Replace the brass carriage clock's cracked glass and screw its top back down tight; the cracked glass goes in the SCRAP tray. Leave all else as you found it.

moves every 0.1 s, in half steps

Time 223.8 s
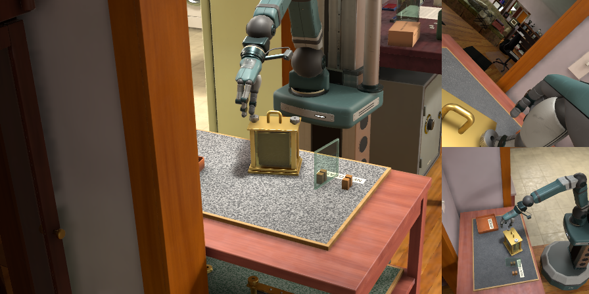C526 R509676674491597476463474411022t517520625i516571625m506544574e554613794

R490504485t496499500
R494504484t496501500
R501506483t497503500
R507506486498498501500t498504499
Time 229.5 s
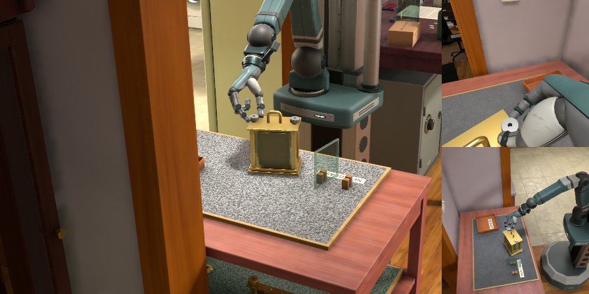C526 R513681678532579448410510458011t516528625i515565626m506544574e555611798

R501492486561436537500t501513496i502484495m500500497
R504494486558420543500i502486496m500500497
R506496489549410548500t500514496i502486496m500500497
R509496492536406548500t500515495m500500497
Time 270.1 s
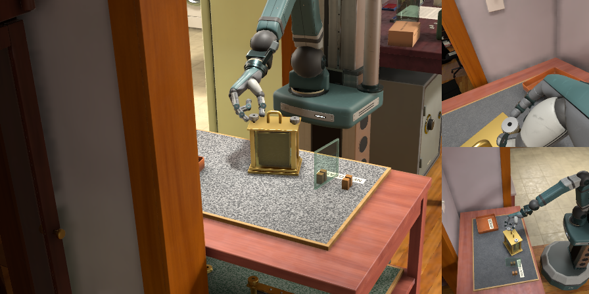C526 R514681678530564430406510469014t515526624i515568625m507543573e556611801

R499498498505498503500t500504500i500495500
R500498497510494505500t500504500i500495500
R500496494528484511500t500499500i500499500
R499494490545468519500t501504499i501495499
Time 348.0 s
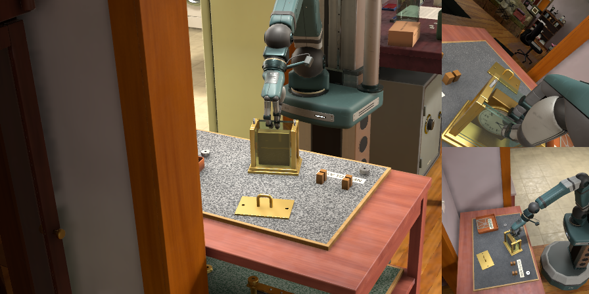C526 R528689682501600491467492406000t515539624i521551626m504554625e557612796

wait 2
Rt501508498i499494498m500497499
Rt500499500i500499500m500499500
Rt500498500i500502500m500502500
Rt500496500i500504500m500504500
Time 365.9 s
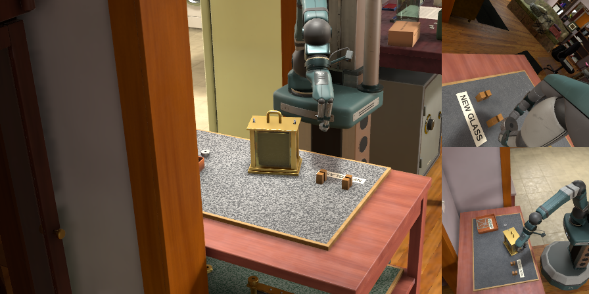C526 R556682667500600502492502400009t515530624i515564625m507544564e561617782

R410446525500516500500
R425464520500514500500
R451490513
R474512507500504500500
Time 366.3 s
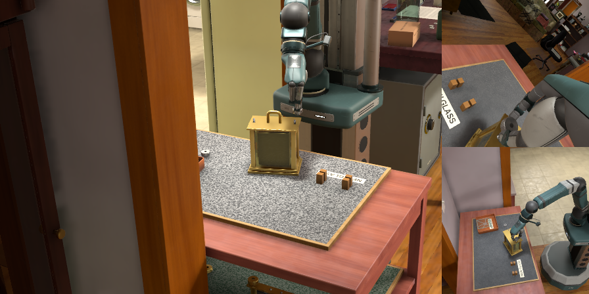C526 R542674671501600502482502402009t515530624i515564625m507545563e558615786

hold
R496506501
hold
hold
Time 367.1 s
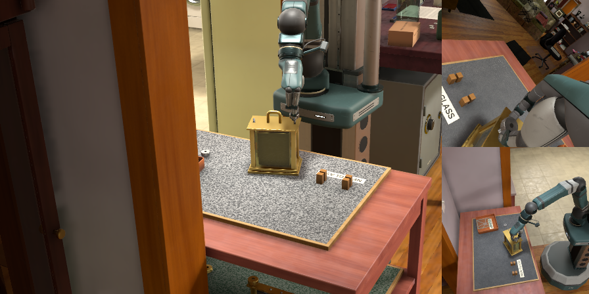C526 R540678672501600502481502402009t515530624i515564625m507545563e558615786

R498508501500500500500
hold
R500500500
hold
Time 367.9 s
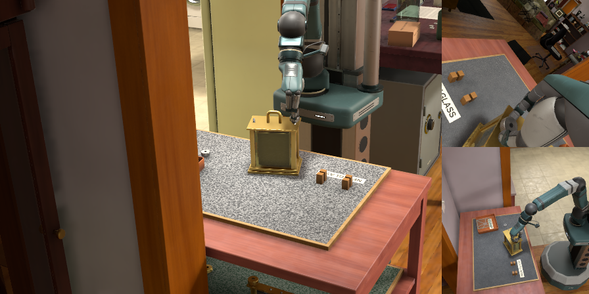C526 R540680672501600502481502402009t515530624i515564625m507545563e558615786

hold
hold
R497502500502510493500t499511497i502489497
R496502498503522485500i502488496
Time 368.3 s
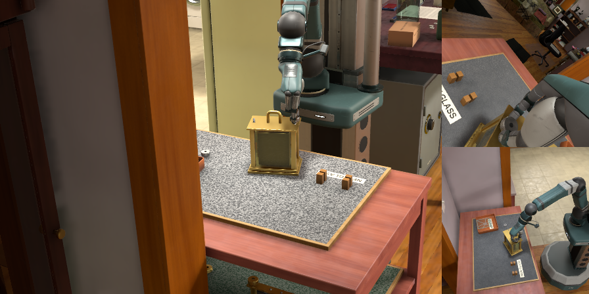C526 R540680672504600502476503403009t515530624i516563625m507545563e558615786

R494502500498540473500t499512497i502487496
R491502502493558464500t500513496
R491502505486566456500
R492502507482566458500
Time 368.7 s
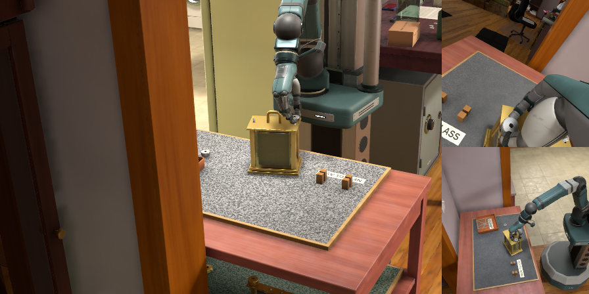C526 R540680672529595488440508420009t513529624i516563625m507545563e558615788

R494502505486542472500
Rt503514497i502489497
hold
hold
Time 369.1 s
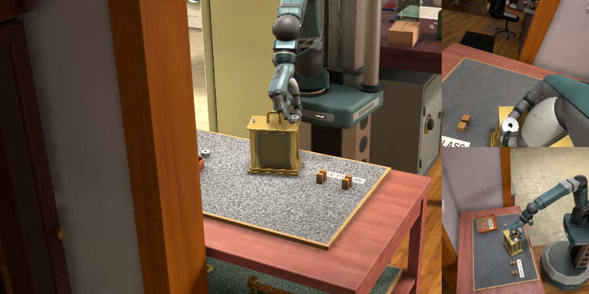C526 R540680672535591480431510428009t513529624i516563625m507545563e558614790

Rt501507498i500494498
R500500500500500500500t499500500i499500500
Rt500498500i500502500
Rt499496500i500504500
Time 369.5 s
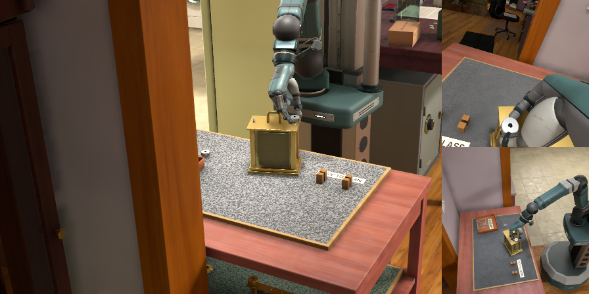C526 R540680672535591480431510428012t513527625i516565625m507545563e558613791

Rt500496500i500504500
Rm500500501
Rt501498499i500502500m500499505
Rt502499500i500502500m500498507
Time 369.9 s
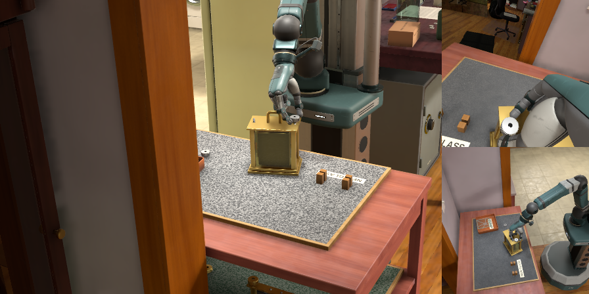C526 R540680672535591480431510428017t513524624i516568625m507544566e558613790

Rm500499507
Rm499500506
R500492500498498501500
R502476499497494505500i499501500m500500502
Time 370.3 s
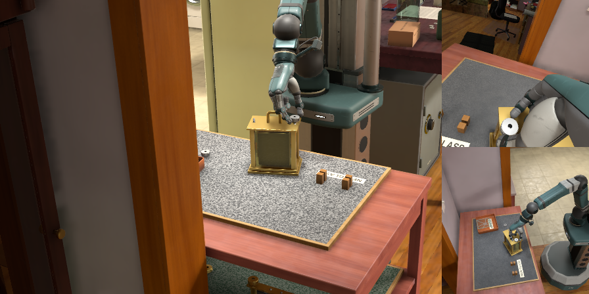C526 R540679672534592480432509427018t515523625i516570625m506543573e558613791

R499470493492484515500m500500502
R496478483484474527500
R492488475479466537500
R492492472478464542500
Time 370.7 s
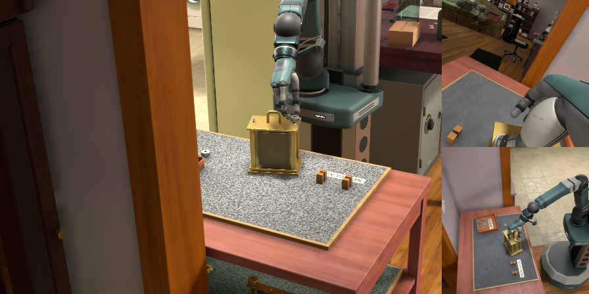C526 R538675669522594475445491417019t515523625i515571625m506543574e558613792

R495496478482470537500
R498506489487484522500
R499510496494494508500
hold
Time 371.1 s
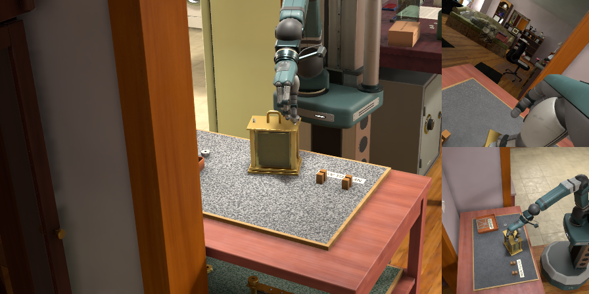C526 R537675665508595468461474412018t515523625i515571625m506543574e559613792

hold
R499506498
R496506498
R491506502500502500500
R491508508
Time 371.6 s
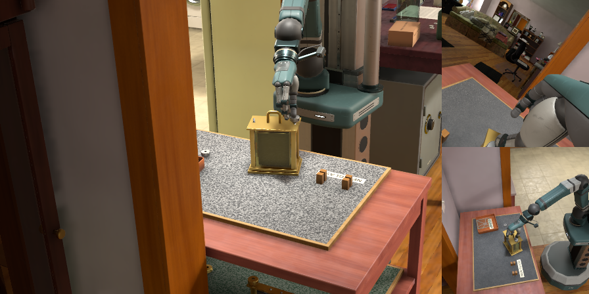C526 R536676666508595468461474412018t517524625i515571625m506543574e558613792

R495508512
R497506515t497498500
R503504513t496497500
R509504513t496495500
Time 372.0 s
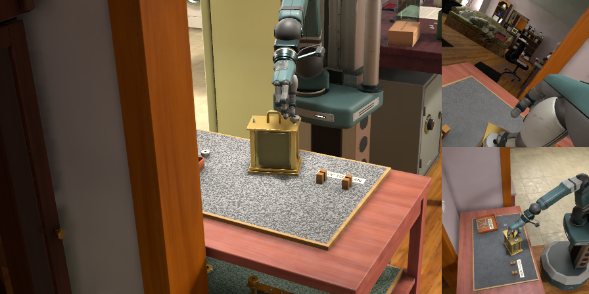C526 R536676668508595468461474412015t516527624i515571625m506543574e559612795

R513504510502498499500t496494500
R517502504
R517502498502498499500t499494501
R516504494500498500500t500494501
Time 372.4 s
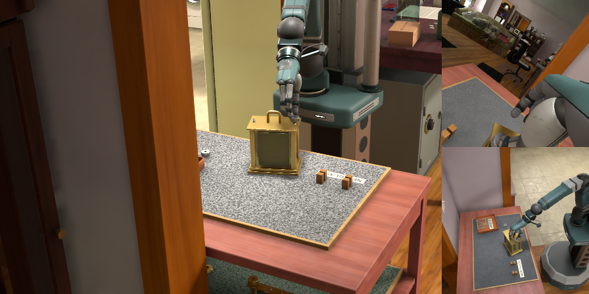C526 R539676669508595469463474411018t512524624i515571625m506543574e559612796

R513504491500498500500t501495501
R511504488502498499500t503496501
R507506483t504497501
R501506483t505498501
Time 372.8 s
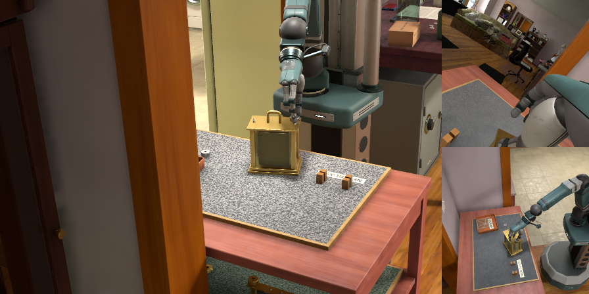C526 R541675666508595469464474410022t512520624i515571625m506543574e559612794

R495508485t505499501
R491508487499502498500t505501501
R488508489499504498500
R483510493t503503500
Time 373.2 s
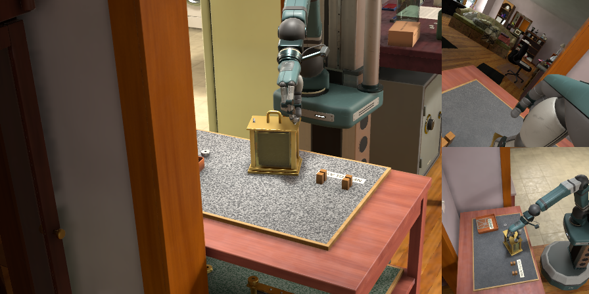C526 R539675664508595469463474411022t517519625i515571625m506543574e559613792

R483510499500504500500t501504500
R483510504
R485508507500504500500t498504499
R488508510t496502499
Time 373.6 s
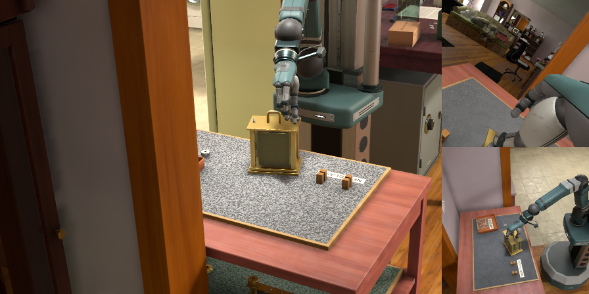C526 R536676665508595469461474412018t520524625i515571625m506543574e558613792

R492506515t495501499
R497506515t494500500
R505504515t495498500
R510504512t496496501
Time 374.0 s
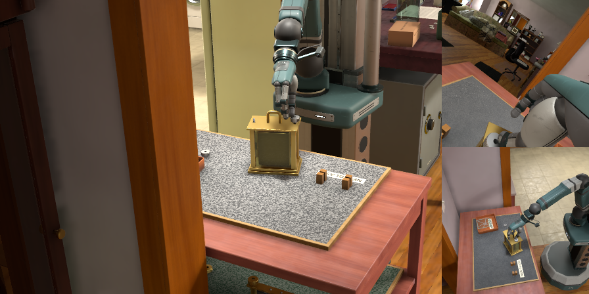C526 R536676668508595469461474412014t516528623i515571625m506543574e559612794

R513502510500498500500t497494501
R515502505t498493501
R517502498502498499500t499493501
R516502494502498499500t500492501
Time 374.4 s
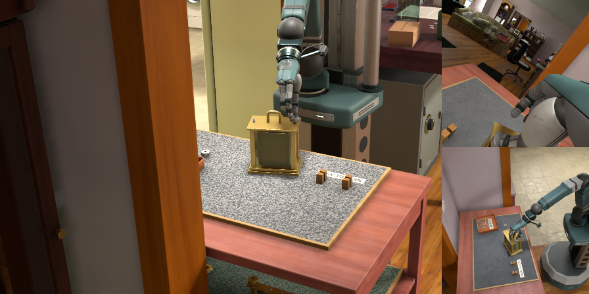C526 R539676669508595469463474411017t512525624i515571625m506543574e559612796

R515504490t502493501
R512504487500498500500t503494501
R507506483t504495501
R501506483t505497501
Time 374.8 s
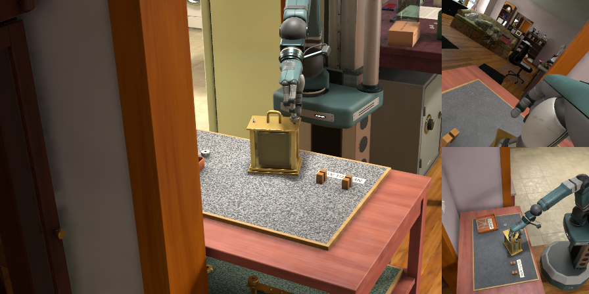C526 R541675666508595469464474410022t512520624i515571625m506543574e559612794

R495508485t505499501
R491508487500502497500t505500501
R487510490499504498500t504502500
R485510495t503503500
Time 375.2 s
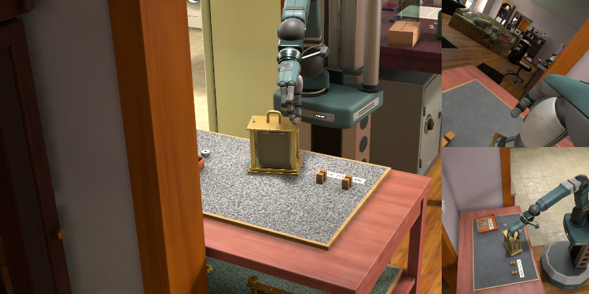C526 R539675665508595469463474411023t517519625i515571625m506543574e559613792

R486510502500504500500t501504500
R487508503
Rt497503500
Rt496503500
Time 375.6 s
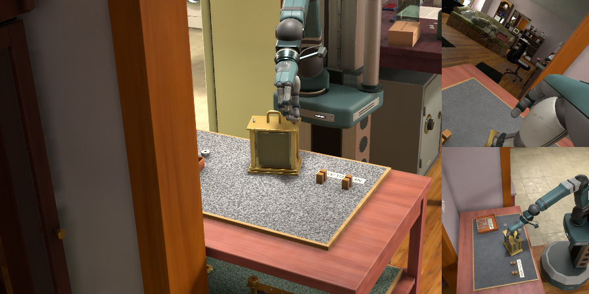C526 R538676665508595469462474411020t520522625i515571625m506543574e559613792

R497506500t495502499
Rt494502499
Rt494502499
Rt494501500
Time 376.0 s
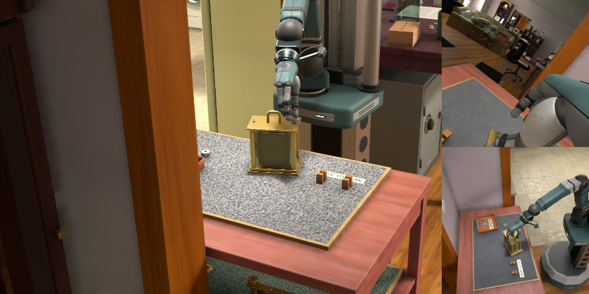C526 R537676665508595469462474411018t518524624i515571625m506543574e559613792

Rt494501500
hold
hold
R496506498t494501499
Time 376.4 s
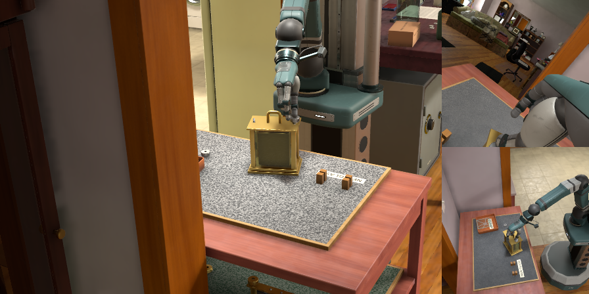C526 R537676665508595469462474411018t516524625i515571625m506543574e559613792

R493506498
R491506502500502500500
R490506506
R493504514t497499500
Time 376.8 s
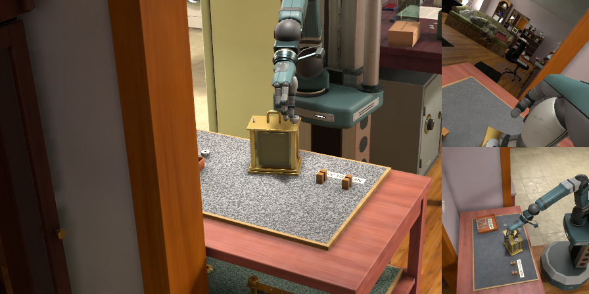C526 R536676666508595469461474412016t513526623i515571625m506543574e558613792

R497504515t498497501
R505502515
R510502512t499495501
R515502508t500493501
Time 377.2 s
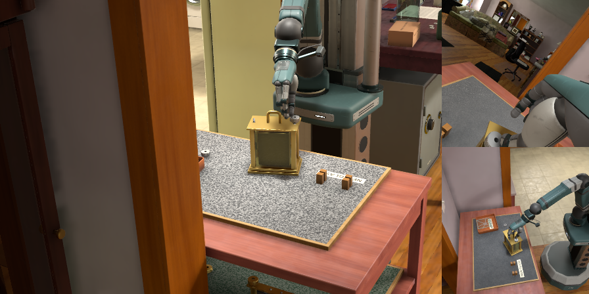C526 R537676669508595468461474412015t512527624i515571625m506543574e559612795

R517502504500498500500t501493501
R517502498500498500500t502493501
R516504494502498499500t503493501
R514504488502498499500t504494501
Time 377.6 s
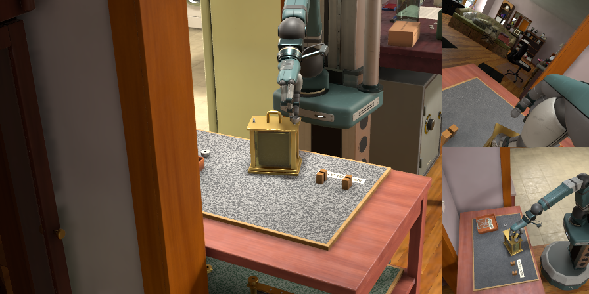C526 R540676668508595469463474411019t512523624i515571625m506543574e560612796

R511504485500498500500t505495501
R507506483t505496501
R501506483t505498501
R497506484
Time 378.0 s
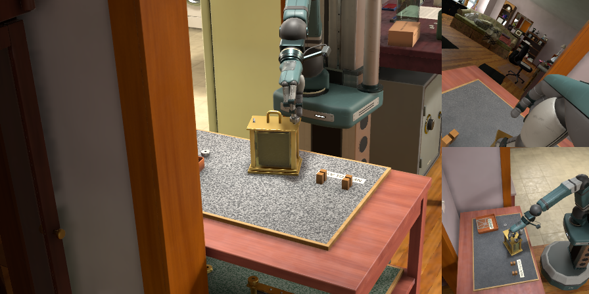C526 R541675666508595469464474410023t515519625i515571625m506543574e559612793

R491508487t504500501
R487508490499504498500t503502500
R483508493
R483508499500504500500t500503500
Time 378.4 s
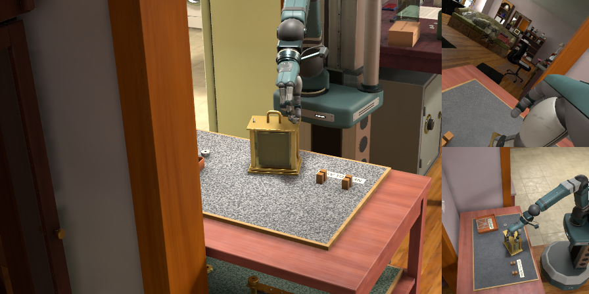C526 R539676664508595469462474411022t519520625i515571625m506543574e559613791

R484508503t498504500
R485508507500504500500
R486506512t495502500
R492506515t494501500
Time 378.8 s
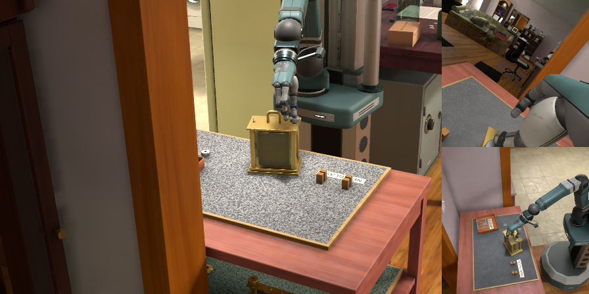C526 R536676666508595469461474412016t519525625i515571625m506543574e558613792

R497504515t493499500
R505504515t494498500
R510504512t495496500
R515502508500498500500t496494500
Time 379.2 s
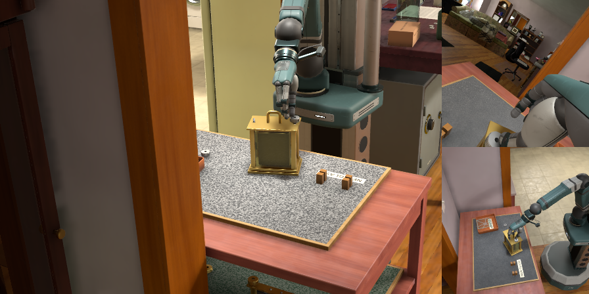C526 R537676669508595468461474412014t513528624i515571625m506543574e559612795

R517502504500498500500t498493500
R517502498500498500500t500493500
R516502494500498500500t501493501
R514502488502498499500t503494501
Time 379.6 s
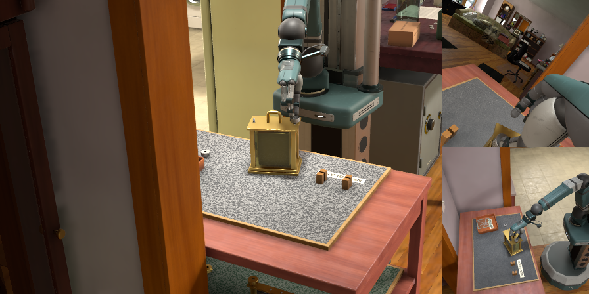C526 R540676668508595469463474411019t511523624i515571625m506543574e560612796

R511504485502498499500
R505504485t504496501
R500506484t505498501
R496506483t505499501
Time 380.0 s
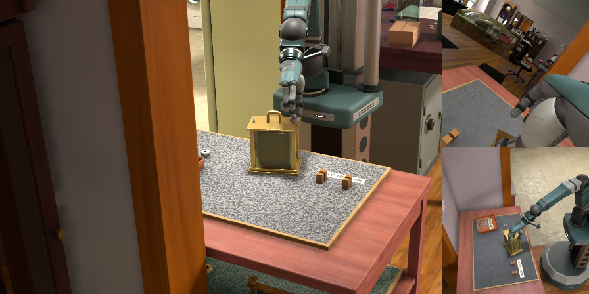C526 R541676666509595469464474410023t513519624i515571625m506543574e559612793

R491508487499502498500t505501501
R487508490t504502500
R486508496500502500500t502503500
R486508502500502500500t501504500
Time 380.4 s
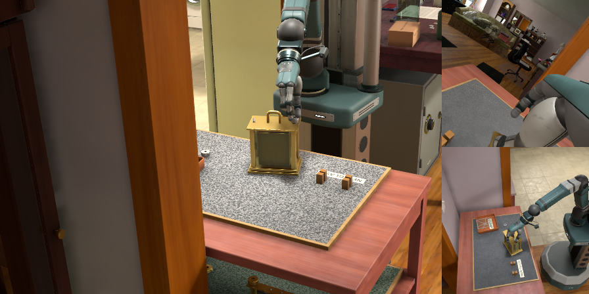C526 R539676665508595469463474411022t519520625i515571625m506543574e559613791

R487506503499504498500t499504500
Rt497503500
R494504500t496502500
Rt495502499
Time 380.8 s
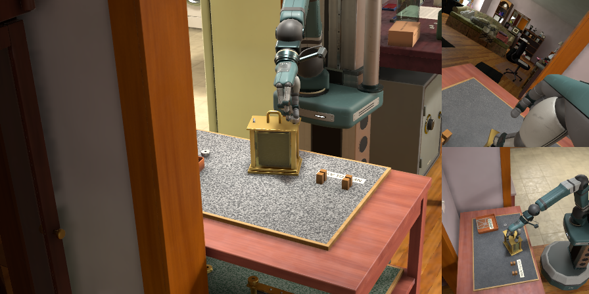C526 R537676665508595469461474412018t519523625i515571625m506543574e559613792

R497504500t494501499
hold
Rt494501500
hold
